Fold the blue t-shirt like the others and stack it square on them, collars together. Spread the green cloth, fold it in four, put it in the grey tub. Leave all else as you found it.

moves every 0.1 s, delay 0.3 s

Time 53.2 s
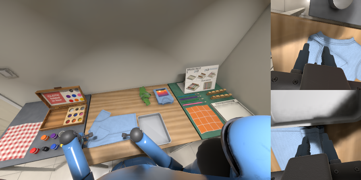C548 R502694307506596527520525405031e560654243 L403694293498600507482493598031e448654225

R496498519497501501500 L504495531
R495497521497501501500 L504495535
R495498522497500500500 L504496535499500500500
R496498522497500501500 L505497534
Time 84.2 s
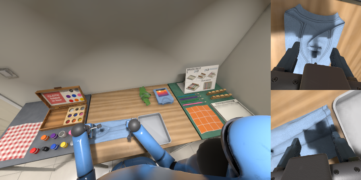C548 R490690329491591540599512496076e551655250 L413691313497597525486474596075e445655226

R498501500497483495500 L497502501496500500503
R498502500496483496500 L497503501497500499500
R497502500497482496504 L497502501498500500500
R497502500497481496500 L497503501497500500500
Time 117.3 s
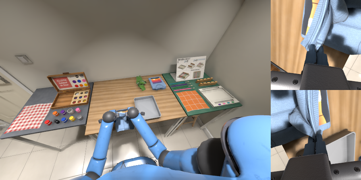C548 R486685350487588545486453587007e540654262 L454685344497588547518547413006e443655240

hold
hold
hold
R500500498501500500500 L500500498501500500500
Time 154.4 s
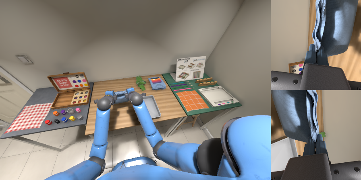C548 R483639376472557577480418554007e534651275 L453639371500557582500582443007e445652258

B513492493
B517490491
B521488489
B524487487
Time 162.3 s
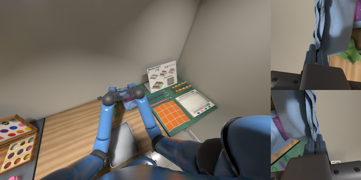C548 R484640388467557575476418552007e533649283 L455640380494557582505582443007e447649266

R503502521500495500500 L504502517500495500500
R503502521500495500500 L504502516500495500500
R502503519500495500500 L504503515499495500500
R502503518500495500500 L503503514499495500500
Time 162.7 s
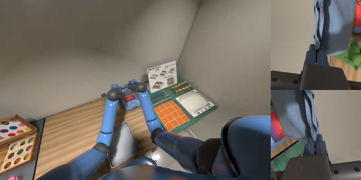C548 R485641400461557572472418550007e533645292 L457641389488557581509582444007e450646273

R502503516500496500500 L502503513500496500500
R502503514500496500500 L502504512500496500500
R502503512500495500500 L502504510500495500500
R502503511500496500500 L503503509500496500500
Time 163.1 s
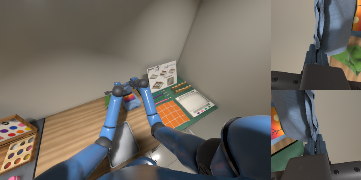C548 R486642409455557569469418548007e533641298 L459642396482558580513582444007e452642279

R502503510500498500500 L503503509500498500500
R502505509 L502504509
R502505509 L502505508
R502505508500500499500 L502506508
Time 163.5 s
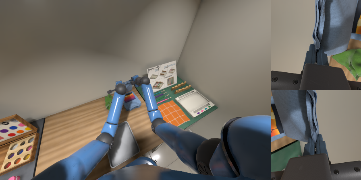C548 R487644415451557566466418546007e534638303 L460644401477557578516582445007e455640283

R503506508 L502506507499500500500
R503507507 L502506507
R502507506499500500500 L502507507
R501507506 L502508506
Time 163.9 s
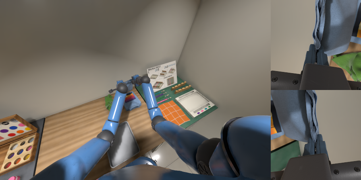C548 R488647419451558565465418546007e535637306 L461647405476557578517582445007e455638286

R501507505 L501508505
R502508504500500499500 L501507504
R502507503 L501507502
R501506501 L501506502499500499500
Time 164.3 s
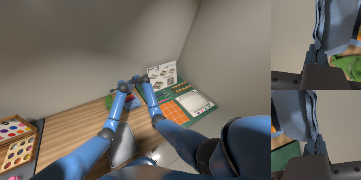C548 R488650422451558565465419546007e535635308 L462650408476558578517581444007e456636288

R501504500 L501505501
R500503500 L500502500
R500501500
hold
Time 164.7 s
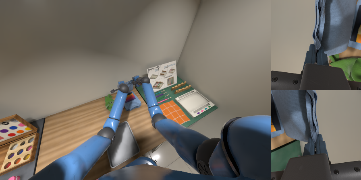C548 R489653423451558565464419546007e535635309 L463653410476558578517581444007e456635289

hold
hold
L500500500
hold
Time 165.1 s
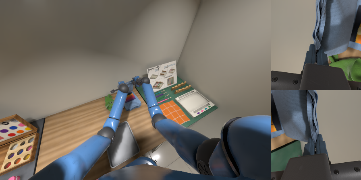C548 R489654423451558565464419546007e535635309 L463654410477559577517581444007e456635289

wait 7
R500500499 L500500499
R501501499 L501501499
R501503499 L501503498
R501504498499500500500 L501504498500499500500
R502505497 L502505497
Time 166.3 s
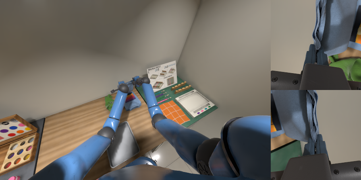C548 R489654423451558565465419546007e535635309 L463654410477559577517581444007e456635289

R503505496 L502505496
R503506495 L503506495
R503506494 L503506495
R504506494 L503506494
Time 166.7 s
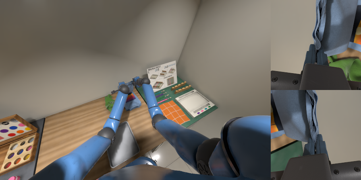C548 R490656423451559564465419547007e535635308 L463656409476559577518581444007e456636288

R504506494 L504506493
R504506493 L504507492
R504506491 L505506491
R505507489 L505506490
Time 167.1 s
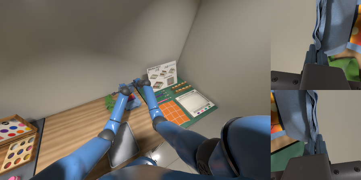C548 R491659420451559564465419547007e536637305 L464659407476559577518581444007e456637286

R506507489 L505507489
R506507488 L506507488
R506507488 L506507488
R506507488 L506508488
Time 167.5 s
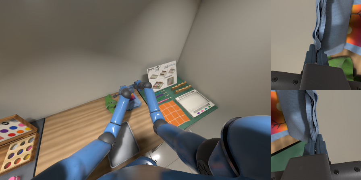C548 R493662417451559564465419547007e538640301 L466662403476559577517581444007e457640282

R506508488 L506508488
R506510488 L506509488
R506510488 L506510488500500500500
R507511488501500500500 L506512488501500501500
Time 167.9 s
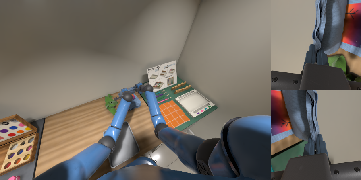C548 R496665411451559564465419547007e539644296 L469665398476559577518581444007e457642278

R507512488501500501500 L506512488
R506514487 L507514487501500500500
R506514488 L507514487
R506514488501500500500 L506515488
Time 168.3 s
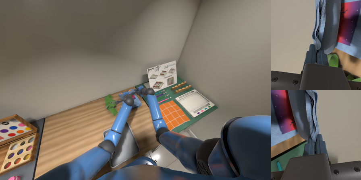C548 R498670406451558565465419546007e541647290 L472670393476558578517582445007e457645273

R506514489 L506514489501500500500
R505514490501500501500 L505514489
R505514491 L504514490
R505514491 L505513492501500500500
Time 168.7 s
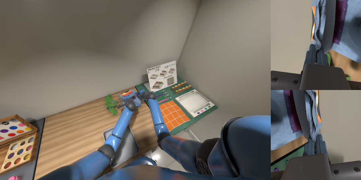C548 R501676401451557565465418546007e543649284 L475676387475557579517582446007e456647268

R504513491501500500500 L505514492
R504514491 L504514492
R504513492 L503513492
R504513493501500501500 L504513492501500500500
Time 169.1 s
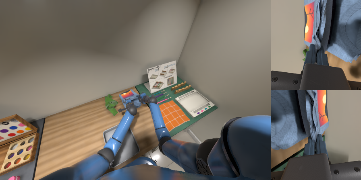C548 R503682397450556566466417545007e544651279 L477682383475555580516583447007e456648264

R504514493 L504513493
R504513494 L503513493
R503512494 L503513494501500500500
R502512495501500500500 L503512495
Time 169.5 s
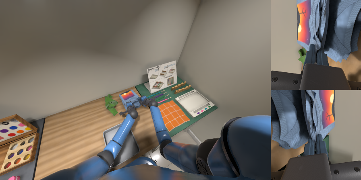C548 R505688393449555567467416544007e545652275 L479689380475554580516584448007e456649262

R502511496 L502510496
R502507497 L501507497
R501504498 L500505498
hold
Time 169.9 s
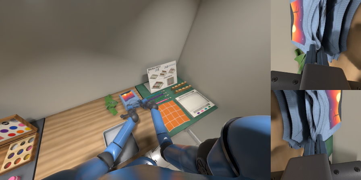C548 R506694390449554567467416543007e545653272 L480694377475553581516585449007e456650261

hold
L500501500
hold
R499501500500500501505 L500501500500500501510
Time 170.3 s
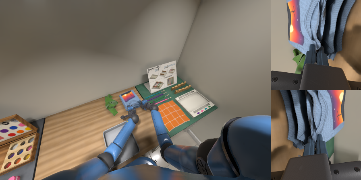C548 R507696390449553568468415542007e545653272 L480696376475553581516585450007e456650260

L499502500
R499502499 L498503500
R498503499499500499500 L497503500
R498503499499500499505
R497500501 L498502500
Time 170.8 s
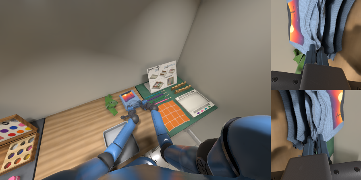C547 R507696390449552568469415542012e545653272 L480697376475552582515585450008e456650261

R497499502500500500509 L498499502499499500509
R497497503 L498497503
R498496503499500500510 L498497503499500500510
R497495504 L497495504
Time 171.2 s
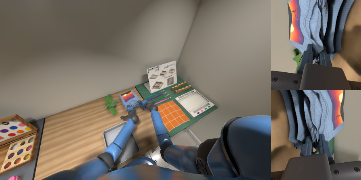C547 R506696390449553568468415542023e545653272 L480696376475552582515585450023e456650260

R498498503 L498498503
R499498502 L499498502
hold
R501499499 L501500499
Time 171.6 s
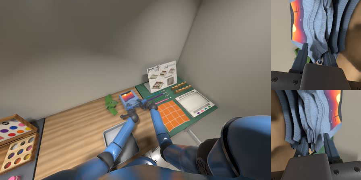C548 R505695391449554567468416543035e545653272 L479695377475553581515585449035e456650261

R502500497 L502500497
R504500494 L503500493
R505500491 L504500490
R507500489 L505500488
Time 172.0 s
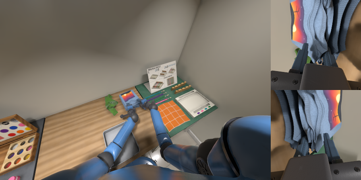C548 R505694390449554567468416543035e545653272 L479694377474553581515585450035e456650261

R508500488 L505500487
R508500488 L505500487
R507500488 L505500487
R507500489 L505500487
